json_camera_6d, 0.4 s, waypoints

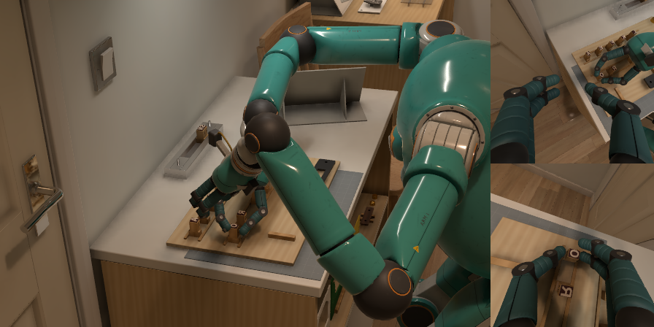R -20 125 1609, -22 95 -22, -97 -24 -8, 18, tips 0 -19 146, 12 17 146, -12 17 147. L -54 67 1444, -38 47 79, 75 -35 57, 38, tips 0 28 145, 12 -27 146, -12 -27 146. Base. Camera 943, -4 -87 -49
{"right": {"position": [-0.020, 0.125, 1.609], "rotation": [0.124, -0.193, -0.973, -0.967, -0.242, -0.075], "gripper": 0.018, "thumb": [0.000, -0.019, 0.146], "index": [0.012, 0.017, 0.146], "middle": [-0.012, 0.017, 0.147]}, "left": {"position": [-0.054, 0.067, 1.444], "rotation": [-0.544, -0.809, 0.223, 0.748, -0.348, 0.566], "gripper": 0.038, "thumb": [0.000, 0.028, 0.145], "index": [0.012, -0.027, 0.146], "middle": [-0.012, -0.027, 0.146]}, "base": [0.000, 0.000, 0.000]}

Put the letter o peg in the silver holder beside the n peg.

{"right": {"position": [-0.020, 0.124, 1.608], "rotation": [0.123, -0.191, -0.974, -0.968, -0.241, -0.075], "gripper": 0.000, "thumb": [0.000, -0.014, 0.145], "index": [0.012, 0.010, 0.146], "middle": [-0.012, 0.012, 0.146]}, "left": {"position": [-0.054, 0.067, 1.443], "rotation": [-0.544, -0.809, 0.223, 0.748, -0.348, 0.566], "gripper": 0.038, "thumb": [0.000, 0.028, 0.145], "index": [0.012, -0.027, 0.146], "middle": [-0.012, -0.027, 0.146]}, "base": [0.000, 0.000, 0.000]}
